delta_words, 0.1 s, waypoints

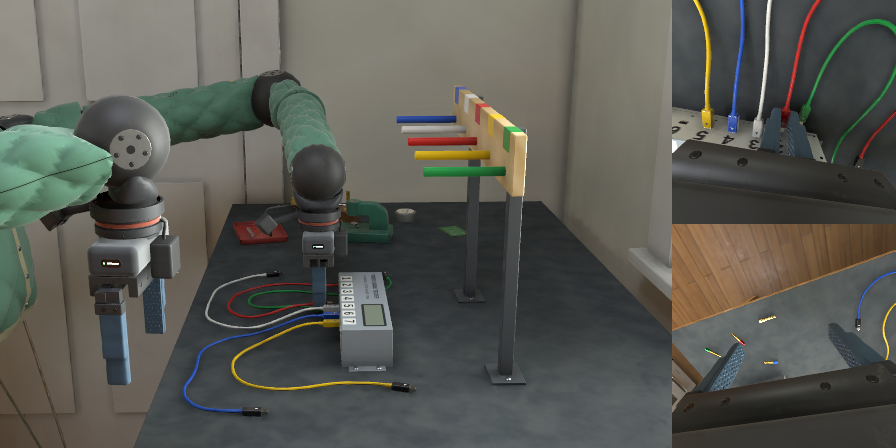R -202 354 786, 0 100 0, 8 0 100, 110. L -30 494 1270, 0 100 0, -1 0 100, 10. Camera 528, 0 28 96, 100 1 0

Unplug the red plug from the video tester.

R right 2 tipaway 0 L left 4 down 20 tipaway 0 open 10
